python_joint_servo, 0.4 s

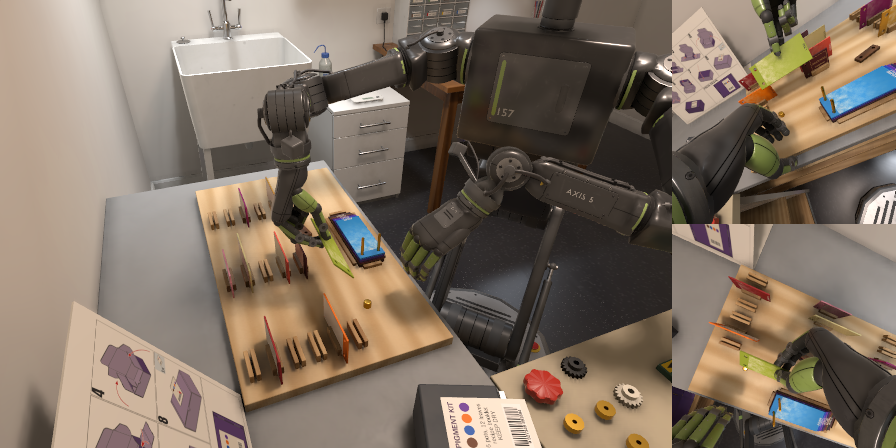R joints 69 49 -56 87 78 -95 85, 525 -250 146, -25 60 -76, 56 -54 -62, 0, tips 15 40 124, 23 53 125, 6 53 125, -10 42 56, -22 41 51. L joints 68 18 -78 107 48 -70 52, 430 -89 88, -9 -11 -99, -80 61 0, 35, tips 15 -22 125, 21 -71 125, 4 -72 126, -12 -73 122, -27 -75 109. Torso joints 388. Base. Camera 1046 66 618, -71 -39 -59, -48 88 0
right.servo_j([1.205, 0.854, -0.970, 1.512, 1.363, -1.667, 1.485])
right.gripper.move(0.000)
right.move_thumb(0.015, 0.040, 0.124)
right.move_index(0.023, 0.053, 0.125)
right.move_middle(0.006, 0.053, 0.125)
right.move_ring(-0.010, 0.042, 0.056)
right.move_little(-0.022, 0.041, 0.051)
left.servo_j([1.182, 0.306, -1.356, 1.862, 0.837, -1.230, 0.915])
left.gripper.move(0.035)
left.move_thumb(0.015, -0.022, 0.125)
left.move_index(0.021, -0.071, 0.125)
left.move_middle(0.004, -0.072, 0.126)
left.move_ring(-0.012, -0.073, 0.122)
left.move_little(-0.027, -0.075, 0.109)
torso.move(0.388)
base.move(0.000, 0.000, 0.000)

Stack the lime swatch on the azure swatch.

right.servo_j([1.075, 0.969, -0.907, 1.472, 1.761, -1.785, 1.472])
right.move_thumb(0.016, 0.052, 0.120)
right.move_index(0.022, 0.046, 0.123)
right.move_middle(0.006, 0.047, 0.122)
right.move_ring(-0.010, 0.042, 0.057)
right.move_little(-0.021, 0.041, 0.051)
left.servo_j([1.181, 0.307, -1.357, 1.862, 0.836, -1.229, 0.915])
left.move_thumb(0.015, -0.021, 0.125)
left.move_index(0.021, -0.072, 0.126)
